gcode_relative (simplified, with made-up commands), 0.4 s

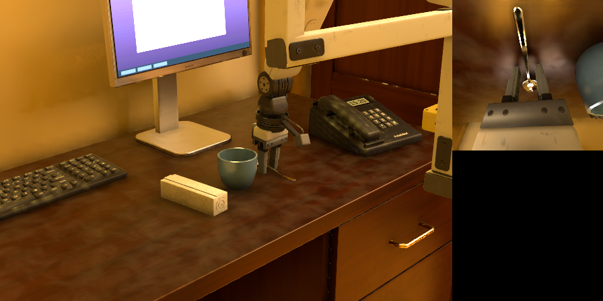R 623 -60 763, 9 0 -100, 0 100 0, 24. Camera -350 1005 1352, 67 -65 -36, -70 -72 -1

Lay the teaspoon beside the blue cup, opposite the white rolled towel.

G91 G1 X-1.0 Y0.0 Z44.0
